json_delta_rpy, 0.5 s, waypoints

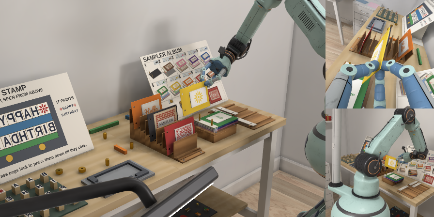R 476 91 196, 11 90 -42, 96 -21 -21, 0, tips 0 -9 145, 5 3 145, -5 3 145. Base. Camera -405 1675 821, 52 -77 -38, -82 -57 1

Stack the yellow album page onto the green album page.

{"arm": {"position": {"x": -12.2, "y": -42.1, "z": -14.1}, "rotation": {"roll": 3.1, "pitch": 20.2, "yaw": -0.4}, "grip": 0.25, "thumb": {"thumb_x": 0.0, "thumb_y": 26.1, "thumb_z": -18.3}, "index": {"index_x": -31.2, "index_y": -18.0, "index_z": -30.2}, "middle": {"middle_x": 31.1, "middle_y": -18.0, "middle_z": -30.2}}, "base": {"forward": 0.0, "left": 0.2, "turn_left": 0.0}}
